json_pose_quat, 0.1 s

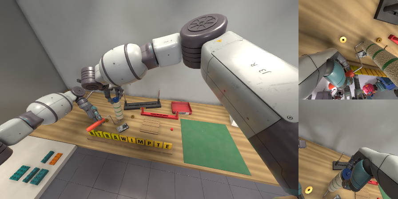R 765 150 1038, 8 0 -100, 85 -51 7, 41, tips 22 24 153, 30 87 155, 6 84 155. L 682 258 926, -75 -66 -6, -5 -4 100, 21, tips 21 -36 153, 30 -77 154, 6 -78 154. Base. Camera 203 -11 1451, 78 -10 -62, -13 -99 0
{"right": {"position": [0.765, 0.150, 1.038], "rotation": [0.020, 0.870, 0.492, 0.037], "gripper": 0.041, "thumb": [0.022, 0.024, 0.153], "index": [0.030, 0.087, 0.155], "middle": [0.006, 0.084, 0.155]}, "left": {"position": [0.682, 0.258, 0.926], "rotation": [0.625, 0.663, -0.302, -0.280], "gripper": 0.021, "thumb": [0.021, -0.036, 0.153], "index": [0.030, -0.077, 0.154], "middle": [0.006, -0.078, 0.154]}, "base": [0.000, 0.000, 0.000]}

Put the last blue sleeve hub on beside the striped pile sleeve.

{"right": {"gripper": 0.043, "thumb": [0.022, 0.023, 0.153], "index": [0.030, 0.088, 0.155], "middle": [0.006, 0.086, 0.155]}, "left": {"gripper": 0.006, "thumb": [0.026, -0.068, 0.141], "index": [0.029, -0.056, 0.146], "middle": [0.006, -0.067, 0.150]}}
